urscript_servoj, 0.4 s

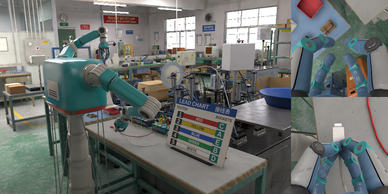R joints 32 55 -78 127 -130 33 -45, 242 -89 67, 2 70 -71, 52 -62 -59, 0, tips 0 -3 121, 7 0 123, 0 8 122, -10 0 122. L joints 99 77 -62 91 -68 114 -48, 426 355 510, 0 -1 -100, 1 -100 1, 24, tips 0 19 123, 19 0 123, 0 -19 123, -19 0 123. Torso joints 543. Base. Camera -617 -1482 628, 61 77 -21, 78 -62 -2
servoj([0.5634, 0.9640, -1.3625, 2.2108, -2.2610, 0.5810, -0.7831]) # right
rq_move(255) # right
set_thumb([0.000, -0.003, 0.121]) # right
set_index([0.007, 0.000, 0.123]) # right
set_middle([0.000, 0.008, 0.122]) # right
set_ring([-0.010, 0.000, 0.122]) # right
servoj([1.7258, 1.3515, -1.0893, 1.5963, -1.1845, 1.9853, -0.8294]) # left
rq_move(206) # left
set_thumb([0.000, 0.019, 0.123]) # left
set_index([0.019, 0.000, 0.123]) # left
set_middle([0.000, -0.019, 0.123]) # left
set_ring([-0.019, 0.000, 0.123]) # left
set_torso([0.543])
set_base([0.000, 0.000, 0.0000])

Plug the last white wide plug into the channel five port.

servoj([0.5940, 0.9291, -1.2073, 2.1762, -2.0502, 0.7063, -0.4292]) # right
set_thumb([0.000, 0.012, 0.110]) # right
set_index([-0.021, 0.000, 0.102]) # right
set_middle([0.000, -0.016, 0.104]) # right
set_ring([0.014, 0.000, 0.104]) # right
servoj([1.7266, 1.3511, -1.0893, 1.5948, -1.1845, 1.9862, -0.8300]) # left
set_thumb([0.000, 0.018, 0.123]) # left
